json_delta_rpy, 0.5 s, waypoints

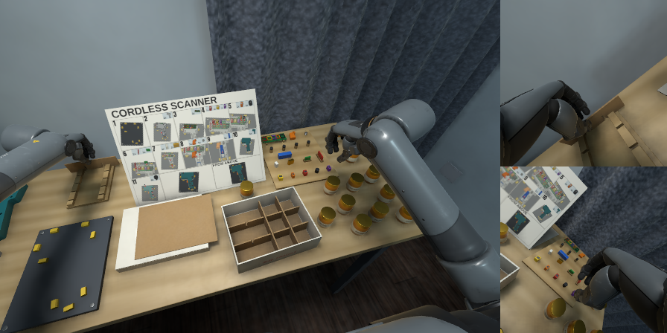R 515 -358 166, 8 -6 -100, 99 14 7, 18, tips 17 30 123, 25 64 124, 6 64 125, -13 40 67. L 771 398 63, 8 1 -100, -100 2 -8, 8, tips 17 -35 123, 25 -61 124, 6 -60 124, -13 -40 66. Base. Camera 128 -18 610, 65 -15 -74, -22 -97 0

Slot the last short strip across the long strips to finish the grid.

{"right": {"position": {"x": -0.3, "y": 0.0, "z": -0.4}, "thumb": {"thumb_x": 0.1, "thumb_y": -0.2, "thumb_z": 0.0}, "index": {"index_x": -0.5, "index_y": 0.1, "index_z": 0.0}, "middle": {"middle_x": 0.0, "middle_y": 0.1, "middle_z": 0.0}, "ring": {"ring_x": 0.0, "ring_y": 0.0, "ring_z": 0.1}}, "left": {"position": {"x": -0.3, "y": 0.0, "z": -9.6}, "rotation": {"roll": 0.0, "pitch": -0.1, "yaw": 0.0}, "grip": 0.14, "thumb": {"thumb_x": -0.1, "thumb_y": 3.1, "thumb_z": 1.1}, "index": {"index_x": 0.0, "index_y": -0.7, "index_z": -0.1}, "middle": {"middle_x": 0.0, "middle_y": -1.0, "middle_z": 0.9}, "ring": {"ring_x": 0.0, "ring_y": 0.0, "ring_z": 0.9}}}
